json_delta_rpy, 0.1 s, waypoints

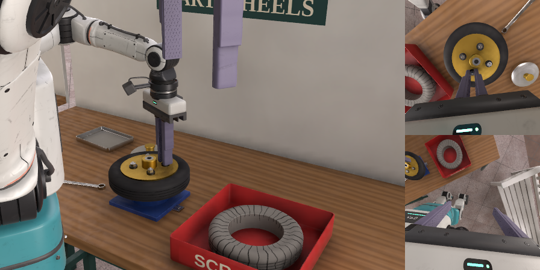R 280 -277 492, 0 0 -100, 0 -100 0, 128. L 437 224 117, 0 0 -100, -15 99 0, 12. Base. Camera 53 -747 620, 41 82 -39, 90 -44 1

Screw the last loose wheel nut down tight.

{"right": {"position": {"x": 0.4, "y": -0.5, "z": -0.4}}, "left": {"position": {"x": 0.1, "y": 0.2, "z": 0.0}, "rotation": {"roll": -0.4, "pitch": 0.3, "yaw": -1.9}, "grip": 0.17}, "base": {"forward": 0.2, "left": -0.1, "turn_left": 0.0}}
